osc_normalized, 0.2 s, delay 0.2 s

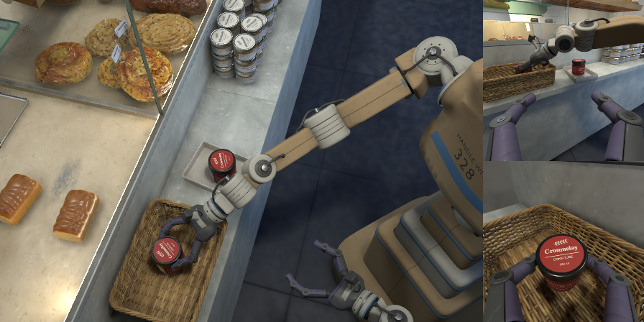R 774 -283 73, 87 2 -50, 0 -100 -4, 64, tips 0 -43 146, 0 38 146. L 506 -86 106, 33 -93 -16, -94 -34 0, 89, tips 0 53 146, 0 -53 147. Camera 779 196 1205, -22 -47 -86, -88 48 -4

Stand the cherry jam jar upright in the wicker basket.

[0.000, 0.000, 0.000, 0.000, 0.000, 0.000, -0.29, 0.000, -0.055, 0.000, 0.000, 0.070, 0.001, 0.000, 0.000, 0.000, 0.000, 0.000, 0.000, -0.41, 0.000, 0.000, 0.000, 0.000, 0.000, 0.000]
